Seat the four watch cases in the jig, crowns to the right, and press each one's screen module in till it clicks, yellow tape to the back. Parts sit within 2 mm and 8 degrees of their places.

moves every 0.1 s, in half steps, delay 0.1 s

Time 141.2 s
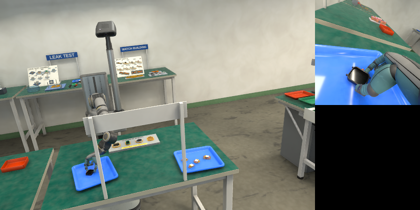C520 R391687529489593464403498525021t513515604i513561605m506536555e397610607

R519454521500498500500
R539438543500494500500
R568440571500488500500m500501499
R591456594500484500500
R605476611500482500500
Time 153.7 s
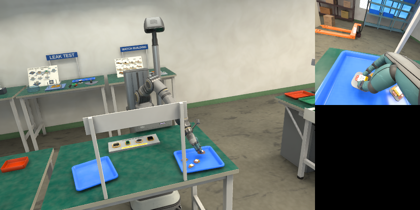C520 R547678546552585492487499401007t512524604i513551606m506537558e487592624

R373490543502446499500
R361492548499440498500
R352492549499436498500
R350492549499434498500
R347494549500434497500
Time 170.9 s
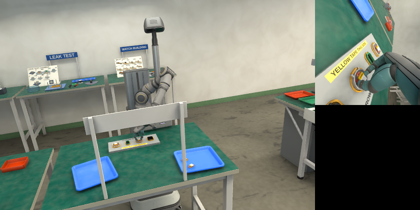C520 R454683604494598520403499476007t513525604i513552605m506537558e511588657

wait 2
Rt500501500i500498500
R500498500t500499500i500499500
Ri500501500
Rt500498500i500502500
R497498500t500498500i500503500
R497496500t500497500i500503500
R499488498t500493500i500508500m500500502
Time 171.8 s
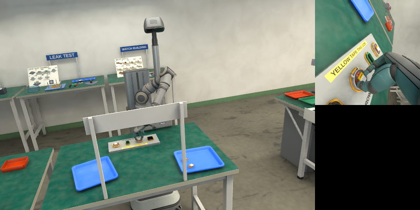C520 R454682604494598520403499476010t513522604i513554606m506537558e511588658

R503478495500496500500
R519466482500484500500t500494500
R541460465500466500500t500498500m499500503
R569468439500444500500
R593480418500424500500t500501500
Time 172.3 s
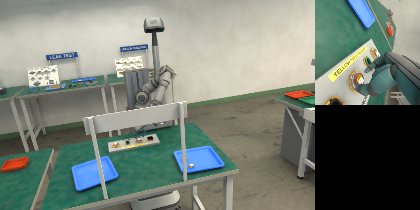C520 R457677601492598519406499466021t513516604i513562606m505536561e510585661

R608492405500412500500m500500501
R616498399499404498500
R619500399499402498500
R618500398499402498500
R618500398499402498500
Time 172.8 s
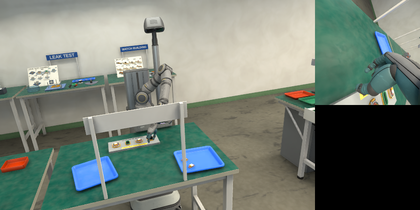C520 R479676582483598511443499418020t513517604i513562606m505536562e508583663

R616500399499402498500
R616500399500402497500
R615502397500402497500
R615506397500402497500
R615514397500402497500
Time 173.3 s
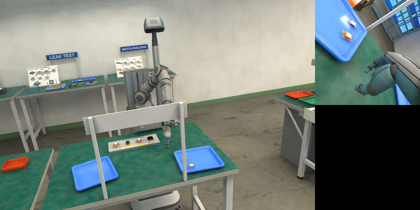C520 R502677561479598499506501400020t513517604i513562606m505536562e501581650

R612526400499406496500
R603536404499412496500
R578532424498432494500
R551522446498454494500
R525510470498476494500
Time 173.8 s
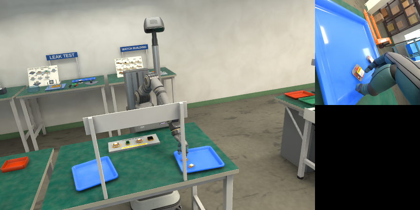C520 R523682543483598489561501421020t513517604i513562606m505536562e485588626

hold
hold
R500500500500498500500
hold
hold
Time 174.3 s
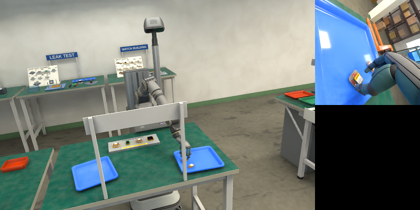C520 R525683540486598487566500425020t513517604i513562606m505536562e480593621

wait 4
R498500501
hold
hold
hold
R498508501t500505500i500493500
R498516501502500499500
R498518501i500493499
Rt500504500i500493499
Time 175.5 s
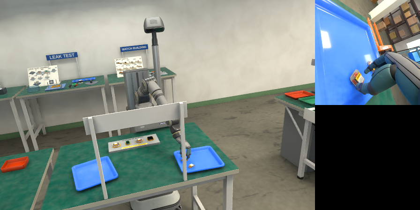C520 R525684541486598487567500425014t513520604i513558606m505536562e480593620

R500504500t500504500i500494500
Rt500504500
R500500500t500504500i501495500
R500502500t500503499i501496498m500500499
Rm500500498
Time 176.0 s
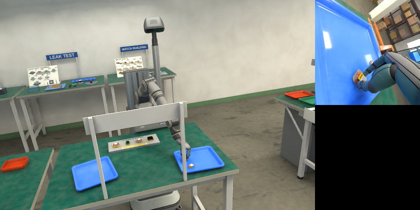C520 R525686541486598487567500425008t513524605i513551606m505536562e480594620

Rt500503499m500500497
Ri500497499
Rm500500498
R497500500
hold
R497496500
R497486500
R490468510500510500500
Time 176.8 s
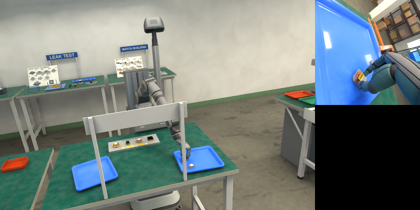C520 R525686541486598487567500425008t513523604i513551605m505537559e480594620

R479444528500524500500
R460440553500546500500
R441450576500568500500
R426470593500586500500
R418482602500596500500
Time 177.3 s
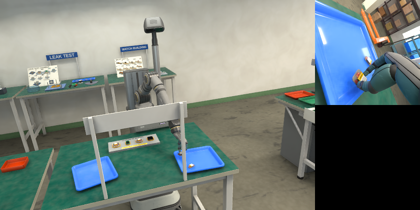C520 R520678548484598491551500414008t513523604i513551605m505537559e487585631

R413486603498598501500
R412490604498600501500
R412492604498600501500
R412494607498600501500
R412496607498600501500
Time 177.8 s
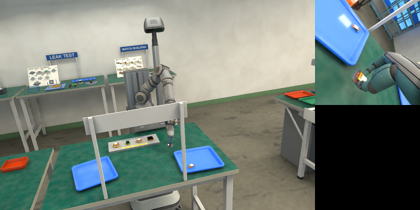C520 R504676569482598503488500401008t513523604i513551605m505537559e504582656

R412498607500600503500
R410500606501600502500
R412502607503598503500
R410506606501596502500
R413514603501594502500
